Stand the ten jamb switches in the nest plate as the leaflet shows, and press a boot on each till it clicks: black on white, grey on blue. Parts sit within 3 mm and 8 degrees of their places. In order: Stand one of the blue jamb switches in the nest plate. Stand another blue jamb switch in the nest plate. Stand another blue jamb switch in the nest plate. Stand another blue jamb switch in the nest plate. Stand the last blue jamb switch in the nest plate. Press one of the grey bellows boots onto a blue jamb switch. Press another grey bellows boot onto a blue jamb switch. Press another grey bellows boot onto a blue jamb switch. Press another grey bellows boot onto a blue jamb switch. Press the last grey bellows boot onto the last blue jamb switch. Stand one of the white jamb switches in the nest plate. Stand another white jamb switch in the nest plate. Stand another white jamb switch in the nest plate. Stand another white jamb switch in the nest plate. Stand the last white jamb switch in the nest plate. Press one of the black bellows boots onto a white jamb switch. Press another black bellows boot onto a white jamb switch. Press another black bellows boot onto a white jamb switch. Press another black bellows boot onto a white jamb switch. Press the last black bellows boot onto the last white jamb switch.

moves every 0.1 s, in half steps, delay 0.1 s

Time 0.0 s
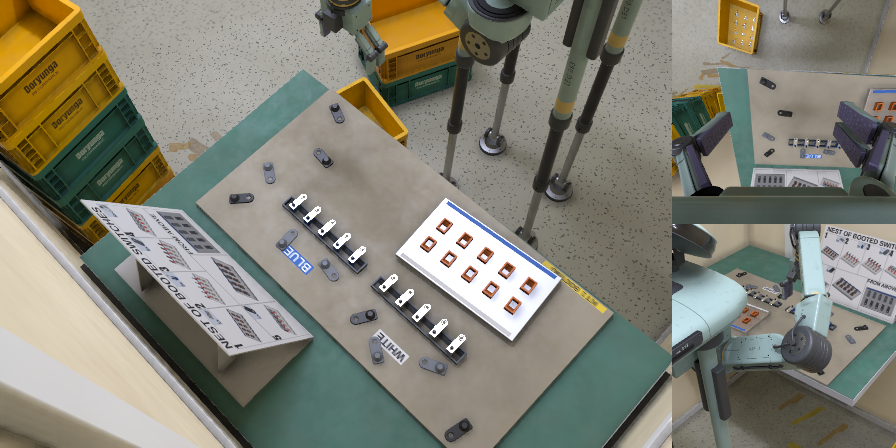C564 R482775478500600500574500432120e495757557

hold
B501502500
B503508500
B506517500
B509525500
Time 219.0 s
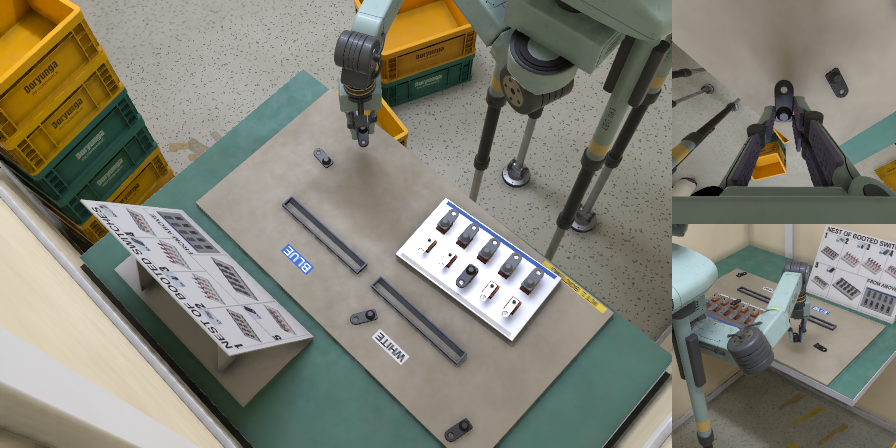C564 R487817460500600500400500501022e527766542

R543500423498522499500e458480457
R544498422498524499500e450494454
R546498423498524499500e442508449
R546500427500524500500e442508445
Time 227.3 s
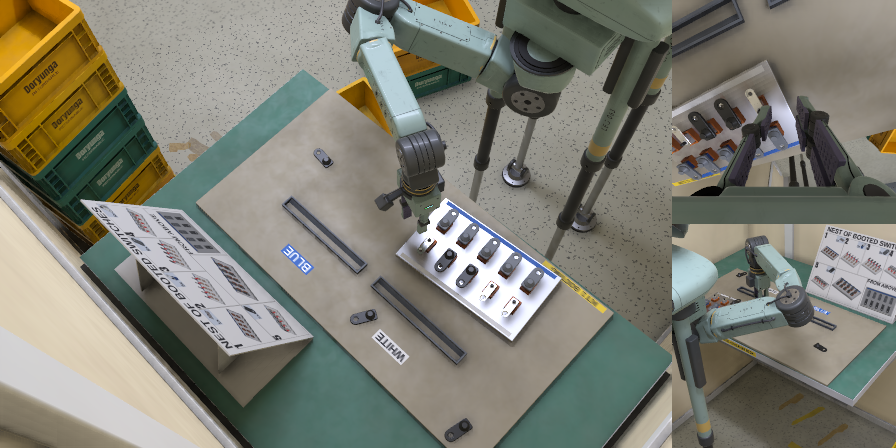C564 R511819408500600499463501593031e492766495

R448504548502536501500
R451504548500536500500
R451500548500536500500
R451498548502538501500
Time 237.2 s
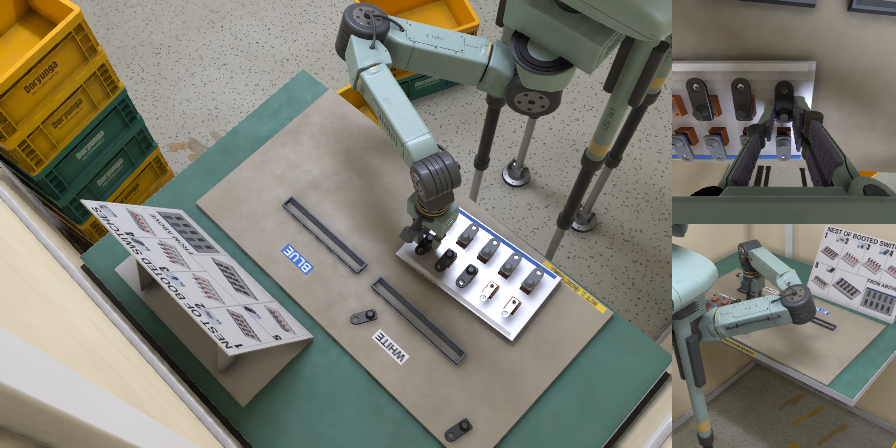C564 R519826399500600499425500566022e488771485

R500508500
R500510500
R500512500
hold
R500514500
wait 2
R500510500
R500506500
R500502500
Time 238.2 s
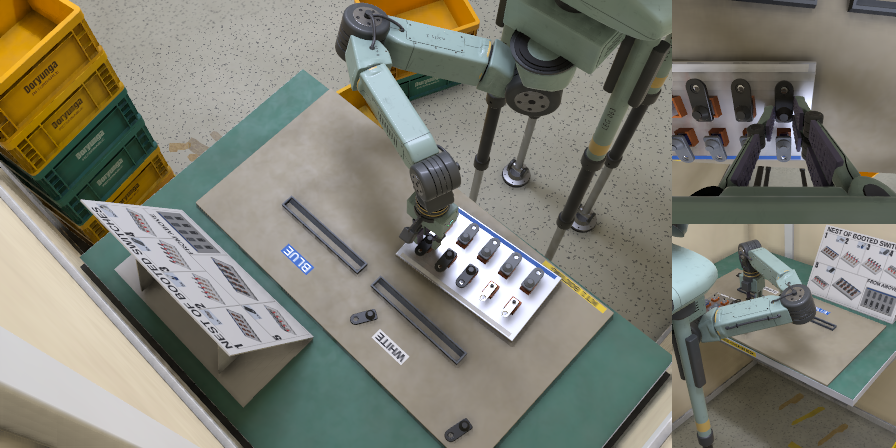C564 R518826399500600499425500566022e488771484

R500498500
R500496500
R500494500
hold
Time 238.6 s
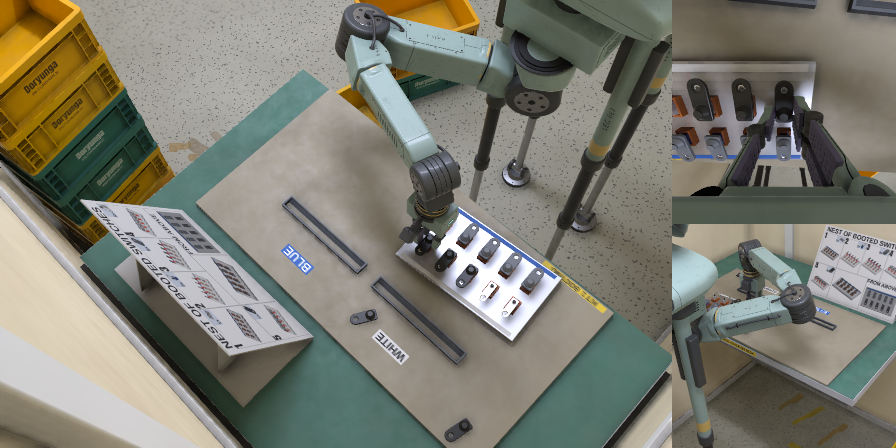C564 R518825399500600500425500566022e488771484

hold
hold
R502504501
R501506503
R501508503
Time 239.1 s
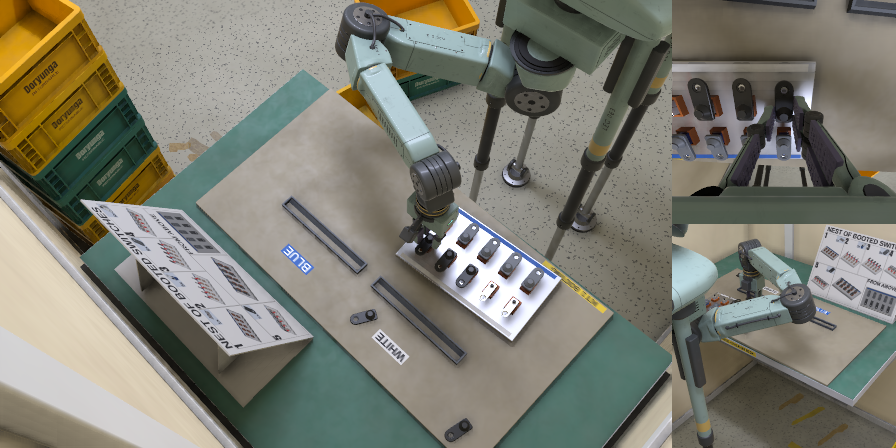C564 R519825399500600499425500566022e488771484

R501506503
hold
R502504501
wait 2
R502504501501500498514
R502504501501500498509
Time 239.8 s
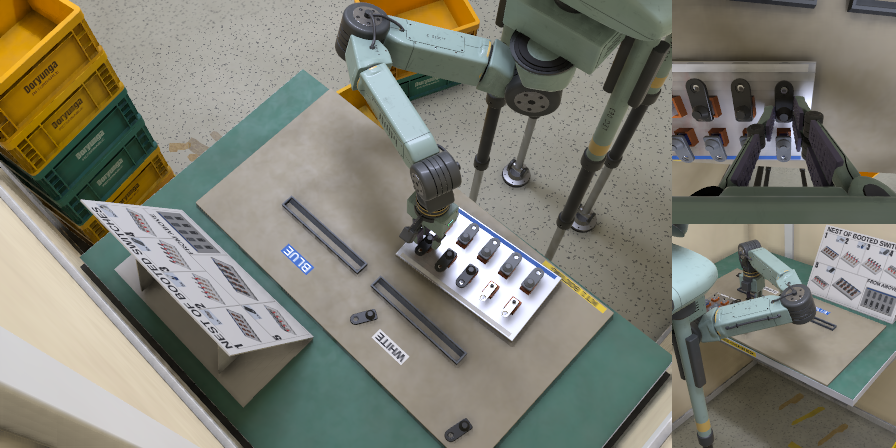C564 R518826399500600499425500566022e488771485

hold
hold
hold
hold
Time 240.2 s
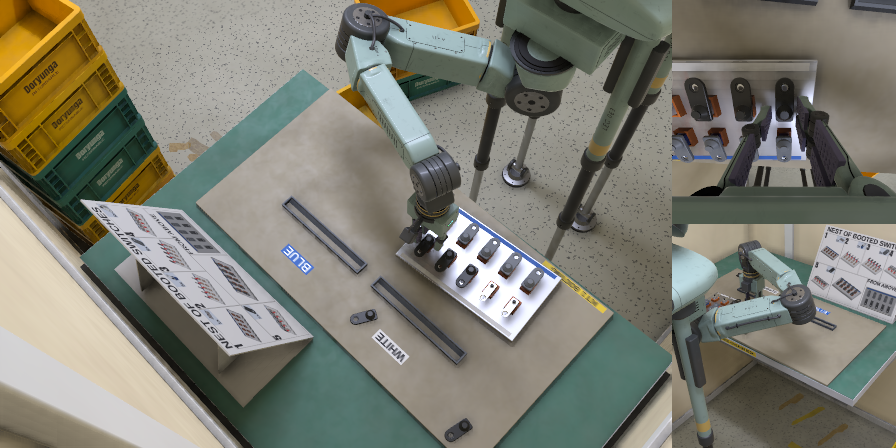C564 R519826400500600500425501566031e488771485

hold
hold
R499490502
R500478500
R496466495500502500500
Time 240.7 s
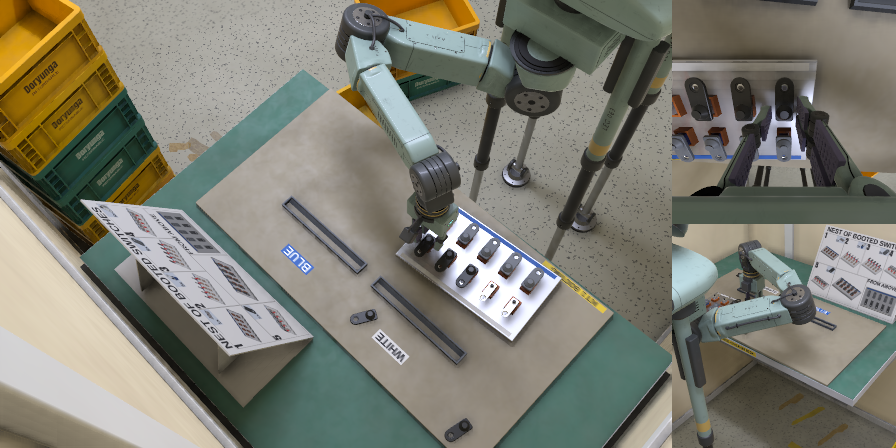C564 R519826400501600500425501566031e488771485

R489460484500508500500
R469474463500516500500
R452490444500524500500
R443498431500528500500
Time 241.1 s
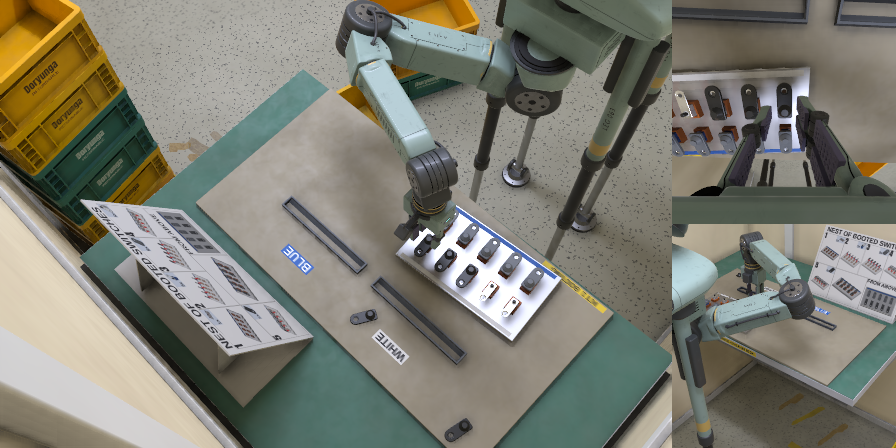C564 R516819396500600499429501570031e489767482

R440500429500530500500
R439500427499530502500
R441502428499528502500e500502437
R441500430499528502500e503506437
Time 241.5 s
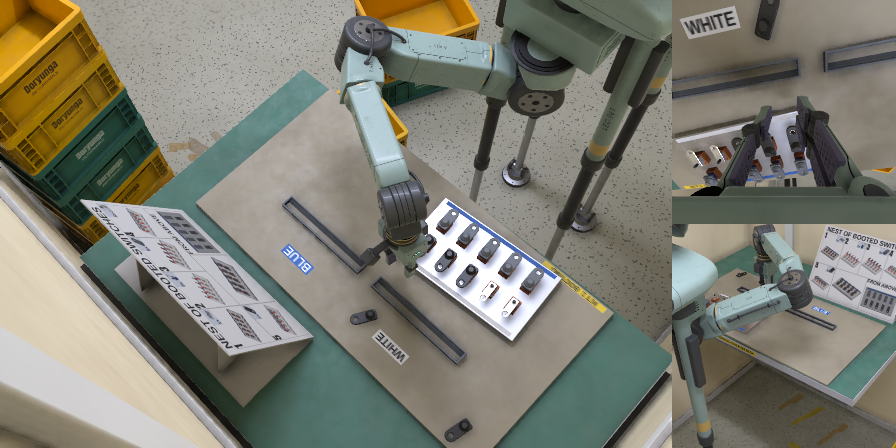C564 R503818381501600500446501584031e488766470

R439502431499530502500e504506438
R444514437499530502500
R454530447499528502500
R474546469499522502500
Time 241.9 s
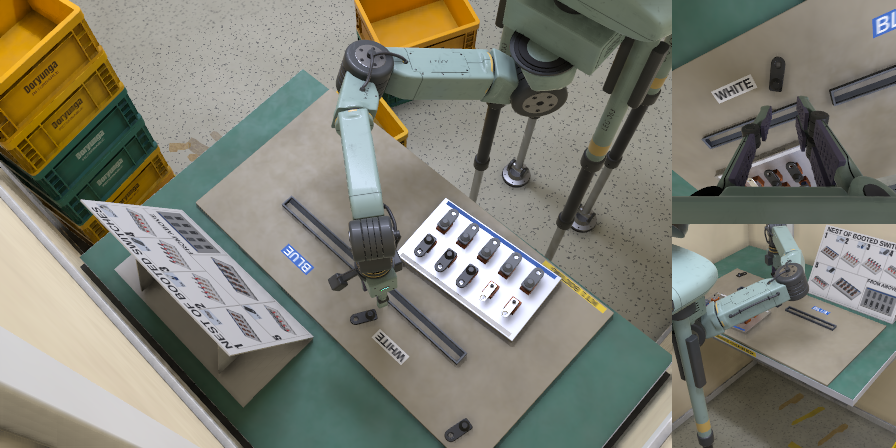C564 R490819367501600500465500594031e489767456

R491550488499514502500
R498544499
R502532501499502502500
R502518501
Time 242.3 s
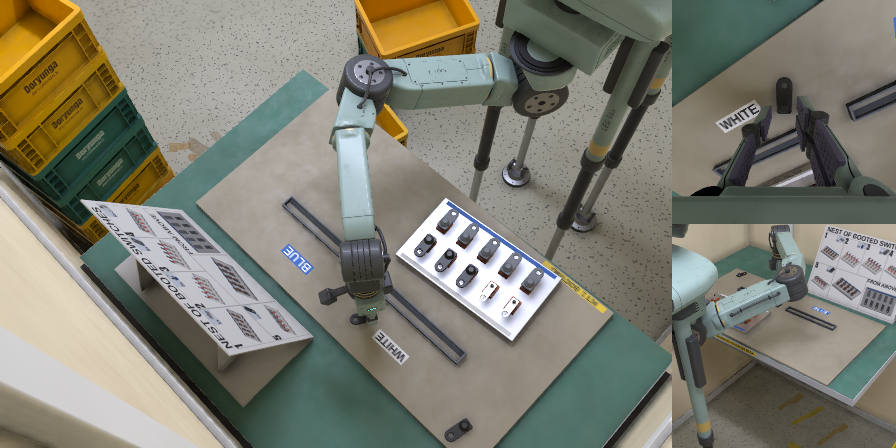C564 R487829363501600500476500597031e488771453

hold
hold
hold
R498502499
R497506501500502500500
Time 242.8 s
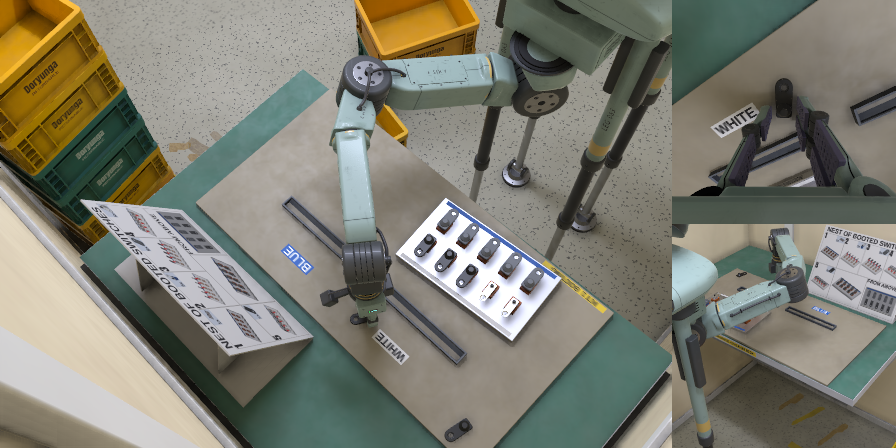C564 R487831363500600500476500597031e488772453

R497508501
R500508500
R500506500
R500508500
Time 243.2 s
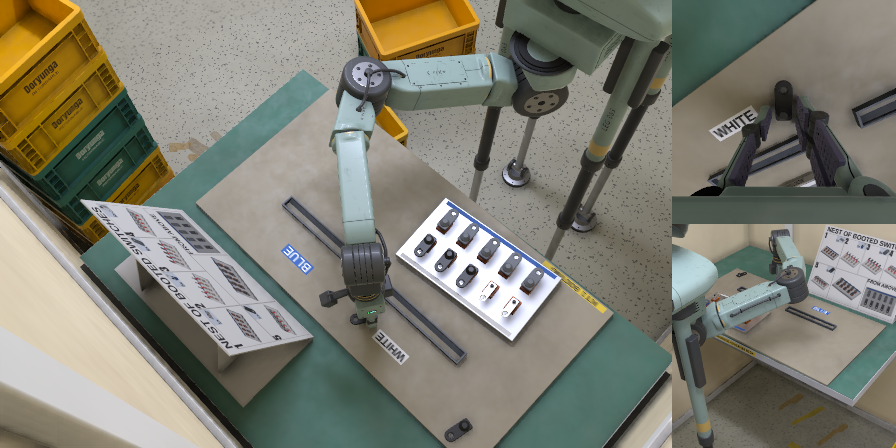C564 R487832363500600500477500597031e488773453

R500508500
R500506500
hold
R500502500
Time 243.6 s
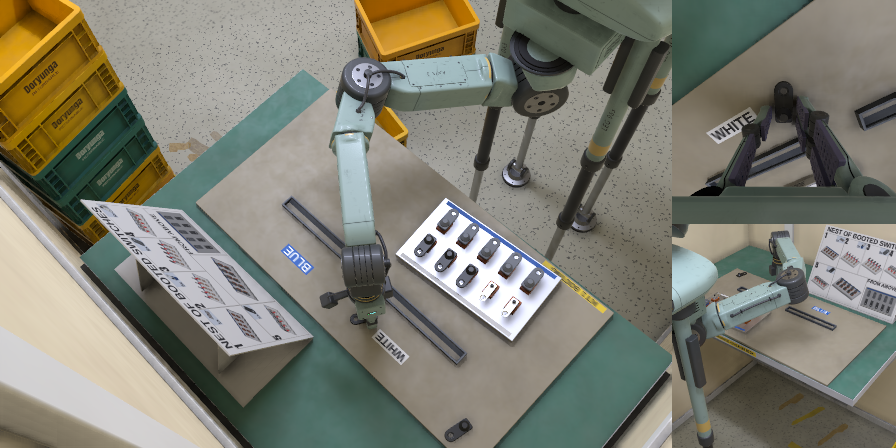C564 R487834363500600500477500597031e488773453

hold
R500500500
R500500500500500500481
hold
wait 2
